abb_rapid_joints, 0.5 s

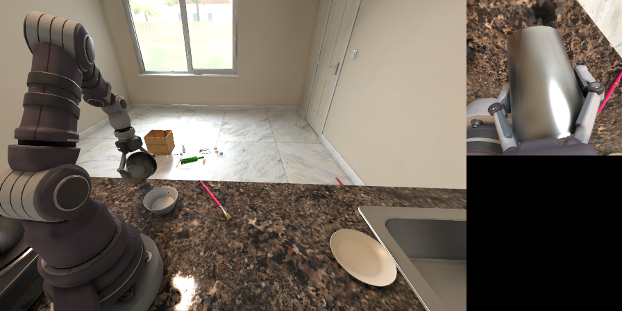R joints -41 32 27 108 25 46 126, 136 200 96, 2 -10 -99, 98 22 0, 69. Camera 60 -274 408, 57 62 -54, 74 -67 0
MoveAbsJ [-41.4,31.5,27.4,108.2,25.3,45.5,125.5], vmax, fine, tool0;
g_MoveTo 68.6;

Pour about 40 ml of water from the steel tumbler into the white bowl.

MoveAbsJ [-34.3,32.2,28.8,115.9,17.0,33.2,127.1], vmax, fine, tool0;
g_MoveTo 59.3;
